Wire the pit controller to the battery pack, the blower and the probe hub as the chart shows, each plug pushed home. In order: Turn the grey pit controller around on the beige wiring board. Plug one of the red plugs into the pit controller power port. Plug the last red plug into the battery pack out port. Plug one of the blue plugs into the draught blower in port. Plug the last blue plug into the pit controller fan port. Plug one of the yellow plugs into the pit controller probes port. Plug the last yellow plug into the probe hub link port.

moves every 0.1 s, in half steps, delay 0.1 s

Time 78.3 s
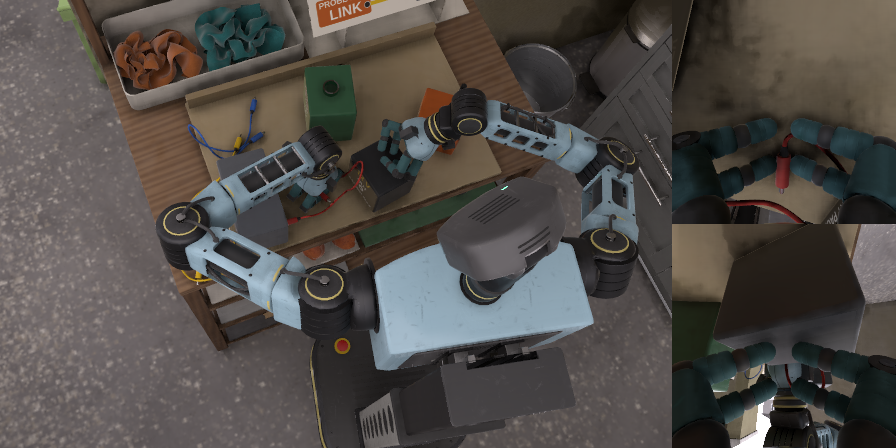C571 R545821397437577490516500401011t519486609i519514609m481514609r481486609e652797384 L511851389500600500567500575008t519512609i519488609m481487609r481513609e454784340

Lt500495500i500505500r500501500
Lt500495500i500505500
Lt500495500i500505500
Lt500495500i500505500
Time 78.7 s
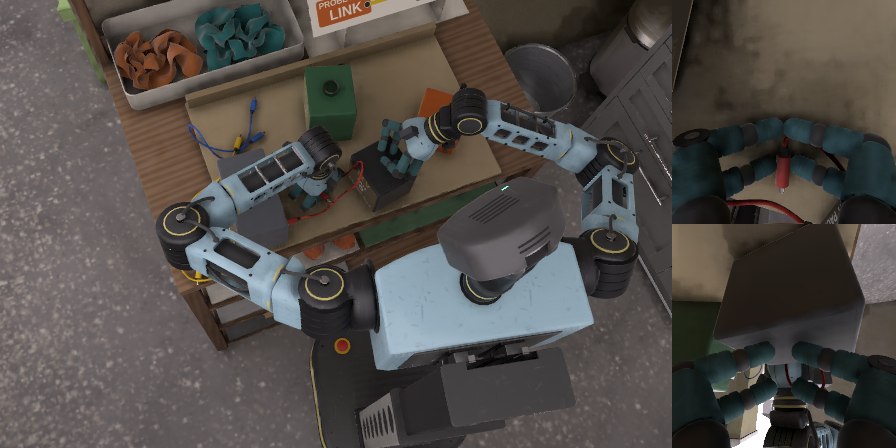C571 R545821397437577490516500401012t518486610i519514609m481514609r481486609e652797384 L511851389500600500567500575000t519507609i519493609m481486609r481513609e454784340

Lt500495500i500505500
Lt500495500
Rt501500500 Li500505500
Li500506499
